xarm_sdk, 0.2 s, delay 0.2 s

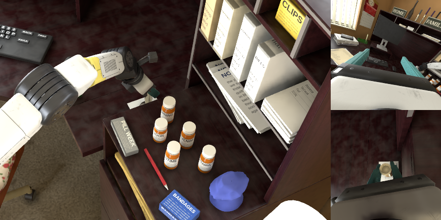R 387 -885 826, 10 -50 -86, -98 -19 0, 31. L 549 -81 1130, 62 -78 -8, -75 -62 22, 110. Camera -506 -354 2148, 49 -33 -81, -46 -89 8
right.set_servo_cartesian([386.7, -884.8, 825.7, -179.9, -30.9, -79.1])
right.set_gripper_position(242)
left.set_servo_cartesian([549.1, -81.4, 1130.2, 110.3, -76.4, 19.0])
left.set_gripper_position(850)

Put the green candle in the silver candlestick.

right.set_servo_cartesian([386.4, -884.0, 823.9, -179.9, -30.7, -79.1])
right.set_gripper_position(373)
left.set_servo_cartesian([549.1, -81.6, 1130.2, 110.0, -76.5, 19.3])
